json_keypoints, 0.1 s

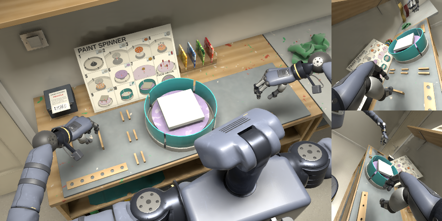R 413 -307 215, 8 23 -97, 32 91 24, 29, tips 15 25 124, 23 69 126, 6 69 125, -10 40 66, -21 39 60. L 458 346 190, 16 -19 -97, -62 74 -25, 10, tips 15 -30 124, 15 -66 126, 6 -44 74, -10 -40 66, -21 -39 60. Base. Camera -208 246 1199, 56 -15 -82, -30 -95 -3
{"right": {"points": [404.0, -334.7, 331.2, 405.5, -329.4, 208.8, 421.5, -284.4, 220.9], "thumb": [15.2, 24.7, 124.3], "index": [23.5, 68.9, 125.5], "middle": [5.8, 69.0, 125.4], "ring": [-9.7, 40.0, 66.2], "little": [-21.4, 39.2, 59.7]}, "left": {"points": [438.7, 368.7, 306.7, 448.5, 357.4, 186.6, 467.5, 334.8, 194.2], "thumb": [15.1, -29.6, 124.2], "index": [15.3, -66.5, 125.9], "middle": [6.3, -43.7, 74.2], "ring": [-10.2, -40.0, 66.3], "little": [-21.2, -38.9, 59.6]}, "base": [0.0, 0.0, 0.000]}

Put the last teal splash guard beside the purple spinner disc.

{"done": true}
